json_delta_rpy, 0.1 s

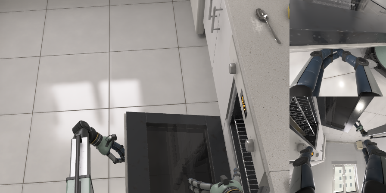R 478 -17 825, 41 61 -68, -85 53 -3, 126, tips 0 -75 146, 12 74 147, -12 74 147. L 510 460 338, 31 -69 -66, -81 -55 20, 0, tips 0 7 144, 12 -2 146, -12 -2 146. Camera -84 -302 2058, 42 43 -80, 67 -74 -4

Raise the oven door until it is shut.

{"right": {"position": {"x": 0.0, "y": 0.1, "z": 0.0}}, "left": {"position": {"x": 3.8, "y": -4.5, "z": 21.3}, "rotation": {"roll": 0.6, "pitch": 0.0, "yaw": 0.2}}}
